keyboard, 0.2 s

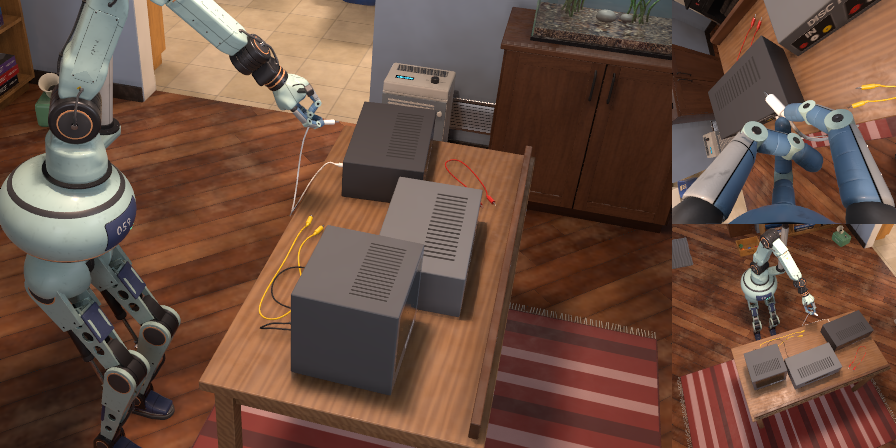R -4 1025 1867, 68 73 11, -70 68 -23, 15, tips 0 27 100, 9 4 143, -8 3 143. Base. Camera 1307, 2 58 81, 100 -3 0

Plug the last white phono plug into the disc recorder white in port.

> d5 f14 w34 e1 x15
